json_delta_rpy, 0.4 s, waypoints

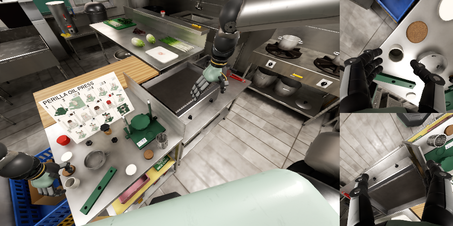R 514 -300 333, 0 0 -100, 0 100 0, 126, tips 0 -75 145, 23 74 147, 0 74 147, -23 74 147. L 359 433 83, -1 0 -100, 93 -37 -1, 63, tips 0 41 145, 23 -39 146, 0 -39 146, -23 -39 146. Base. Camera 128 -17 725, 61 -15 -78, -24 -97 0

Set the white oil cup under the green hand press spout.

{"right": {"position": {"x": 0.2, "y": 0.0, "z": -0.1}, "rotation": {"roll": 0.1, "pitch": -0.1, "yaw": 0.0}}, "left": {"position": {"x": -2.3, "y": -1.0, "z": -39.9}, "rotation": {"roll": 0.4, "pitch": -0.1, "yaw": 0.0}, "grip": 0.42, "thumb": {"thumb_x": 0.0, "thumb_y": -6.6, "thumb_z": -0.1}, "index": {"index_x": 0.0, "index_y": 7.3, "index_z": 0.0}, "middle": {"middle_x": 0.0, "middle_y": 7.3, "middle_z": 0.0}, "ring": {"ring_x": 0.0, "ring_y": 7.3, "ring_z": 0.0}}, "base": {"forward": -0.1, "left": -0.1, "turn_left": 0.0}}
